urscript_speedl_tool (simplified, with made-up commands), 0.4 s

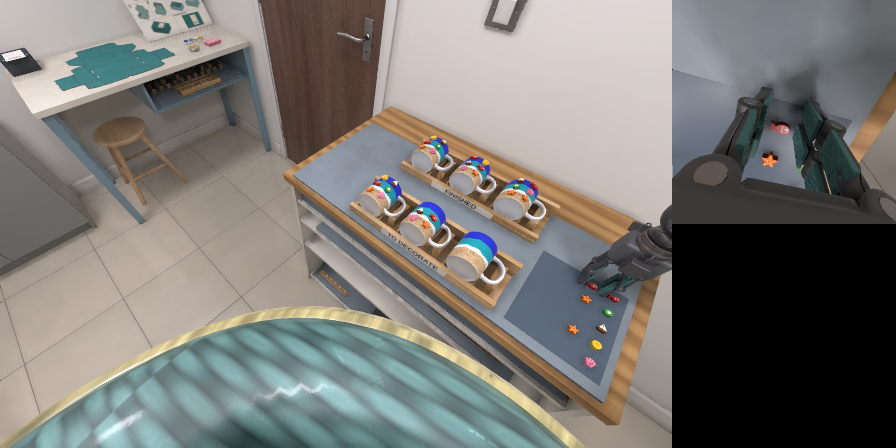R 631 609 295, 0 100 1, 72 0 -70, 34. Base. Camera 1437, 0 80 61, 100 0 0

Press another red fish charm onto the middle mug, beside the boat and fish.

speedl(in_tool([0.000, 0.002, 0.000, 0.01, 0.01, 0.00]), a=5)
rq_move(251)
set_base([0.000, 0.000, 0.000])
